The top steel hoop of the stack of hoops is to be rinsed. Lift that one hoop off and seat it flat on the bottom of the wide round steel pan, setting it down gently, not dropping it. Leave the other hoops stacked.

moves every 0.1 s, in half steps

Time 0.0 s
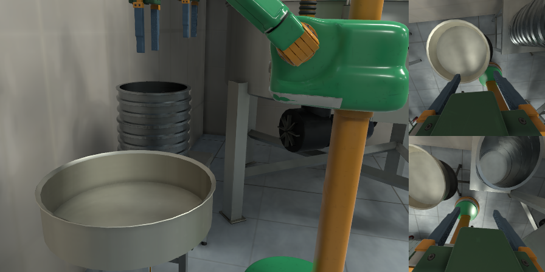C518 R487512542499600500524500597080e534472546 L464519471501600500525500597080e507476448

R504500501500500500470 L504500499
R502510511500506502500
R501524529501518504500
R501536545501528504500e512508549
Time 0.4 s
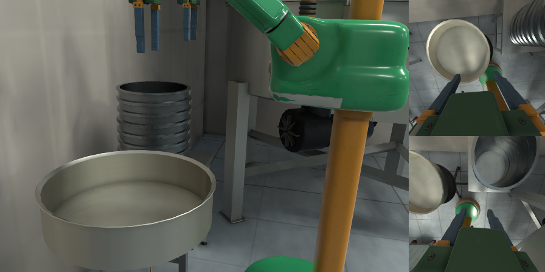C518 R486515546498600500533500594050e536471549 L464519471501600500525500597080e507476448

R499544557501534504500e511520556
R498548562503536507500e509524556
R498550562505538507500e510528552
R500548563505538505500e507528544
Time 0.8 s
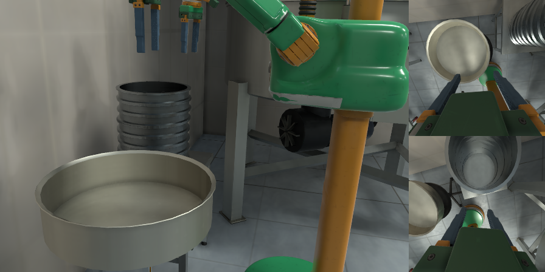C518 R485526560494600503558501582050e539476562 L464519471501600500525500597080e507476448

R500548563503538505500e504528537
R498548562503538505500e503532533
R498548562505538505500e499534530
R500548565508538503500e498532524
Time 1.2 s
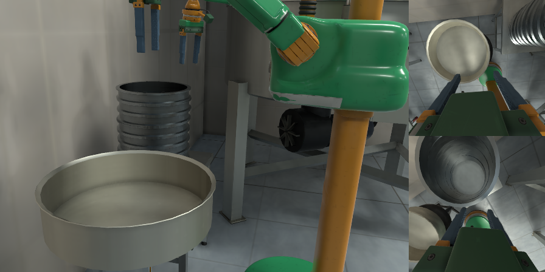C518 R485537574492599507579502562050e540483570 L464519471501600500525500597080e507476448

R500548563508538503500e495532519
R498548562506538503500e494534513
R498548562506538503500e491534509
R499542555508534503500e489532506
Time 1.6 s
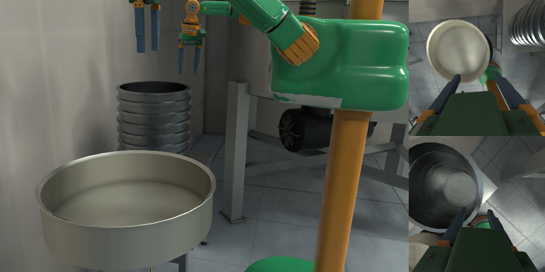C518 R484548588494599513593501537050e539490574 L464519471501600500525500597080e507476448

R501532545508526503500e491526505
R500520526506516503500
R503508509
hold
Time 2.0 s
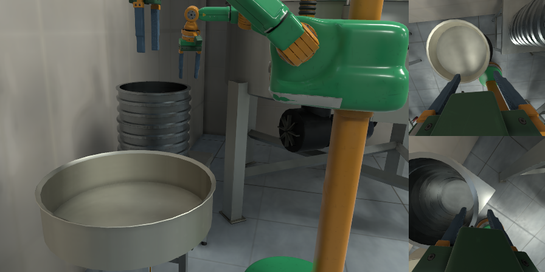C518 R484552593494599516596502527050e538494575 L464519471501600500525500597080e507476448

hold
R500498498
hold
R501504496
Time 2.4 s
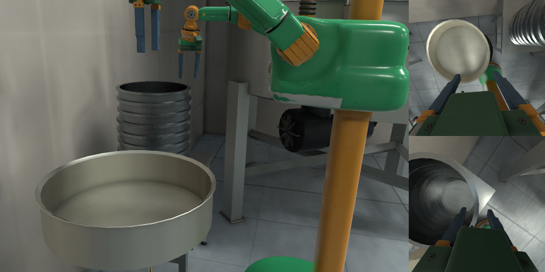C518 R484552593494598516596502527050e538494574 L464519471501600500525500597080e507476448

R499526492
R496546489
R497556491
R501554496
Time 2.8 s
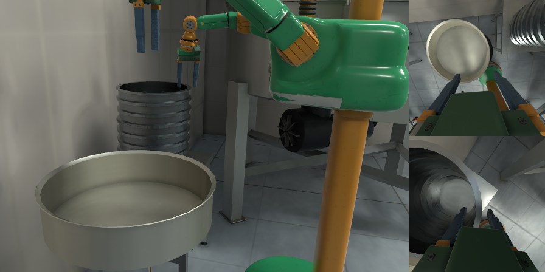C518 R483562592494598516596501527050e537497575 L464519471501600500525500597080e507476448

R502542498
R502528498
hold
R503502496
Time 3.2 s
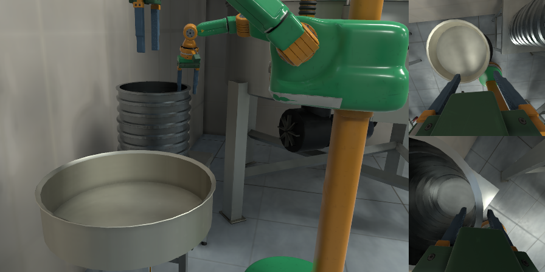C518 R483567592494598516596502527050e537500576 L464519471501600500525500597080e507476448

R502500498500500500460
R502500498500500500460
R502498498500500500460
R502498498500500500471
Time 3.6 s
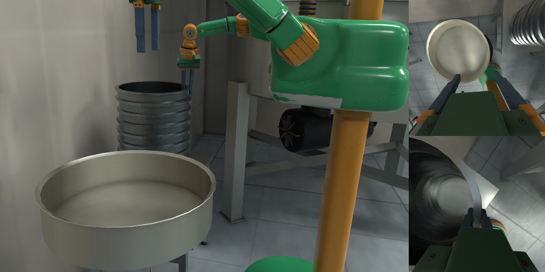C518 R483568592494599516596501528017e537500576 L464519471501600500525500597080e507476448

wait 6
R503496496
hold
R505496497
hold
hold
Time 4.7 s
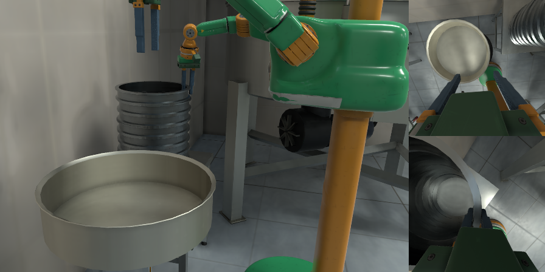C518 R483567592494599516596501527017e537500576 L464519471501600500525500597080e507476448

R503494496 L505502497500500500470
R503480496 L505504497500498500500
R501462496 L505508495502496500500
R501446484499492504500 L507512493502494500500
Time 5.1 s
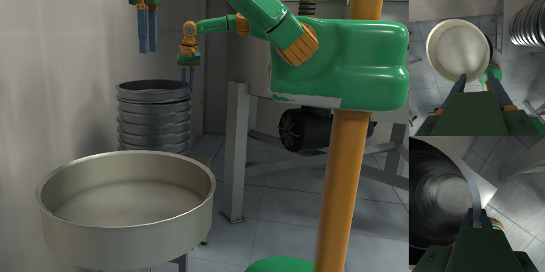C518 R483564591496599516596500528018e537499575 L464520471501600500524500597050e507476447

R503438466499484504500 L509518491502492500500e496504477
R507456432499478504500 L512524490502488500500e495508469
R510482402499474504500 L512528490502486500500e495510469
R512494390497472504500 L512532488500484500500e497510471
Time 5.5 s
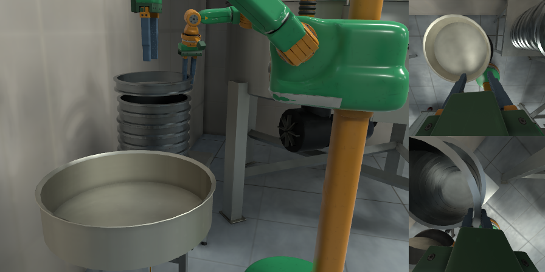C518 R484555578492598517591500542018e540492575 L466525470501600501516499599050e507476440

R510498388496472501500 L512534488500482500500e499510471
R508500386496470501500 L512534488502482500500e497514469
R504498385495470503500 L512532488502482500500e497514471
R504496387495472503500 L514530490500484500500
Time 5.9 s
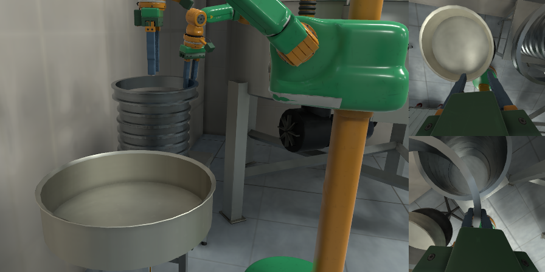C518 R486555554489598515579499562018e536489570 L468532468500600502502498600050e506478433

R504498389495472503500 L512528490500486500500
R501500393493474503500e469490454 L509524491502488500500e497516481
R501498403494478501500 L509520495502490500500e495518483
R504496424495486503500 L509514497500492500500
